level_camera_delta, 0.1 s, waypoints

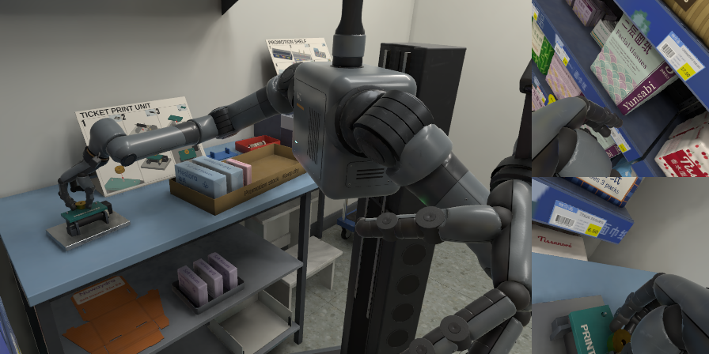R -511 464 903, 0 100 1, -100 0 2, 24, tips 17 26 124, 25 63 125, 6 69 124, -13 40 67. L 99 193 232, -91 40 11, -7 -41 91, 96, tips 17 13 122, 29 -106 123, 6 -107 125, -18 -107 121. Camera 542, 0 39 92, 100 0 0

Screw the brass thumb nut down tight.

R501502500501499499476t502524492i499489495m500488496r500500497 L499500500500501500500
